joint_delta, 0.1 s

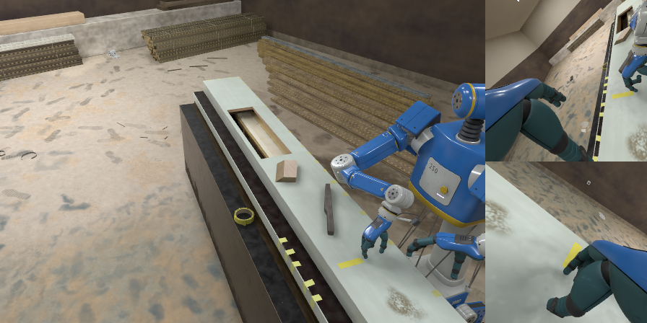R joints 63 17 -62 111 34 -101 91, 463 116 781, -8 13 -99, 100 0 -8, 31, tips 15 15 125, 15 79 125, 6 44 74. L joints 25 80 10 96 113 -80 -30, 519 378 1021, 17 -20 -97, -62 74 -26, 96, tips 15 12 123, 21 -106 124, 4 -106 125. Torso joints 446. Base. Camera 1220 878 1786, -28 -80 -54, -94 33 0

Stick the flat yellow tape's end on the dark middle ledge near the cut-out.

R498499498500498501501500t500500500i500500500m500500501 B500500500
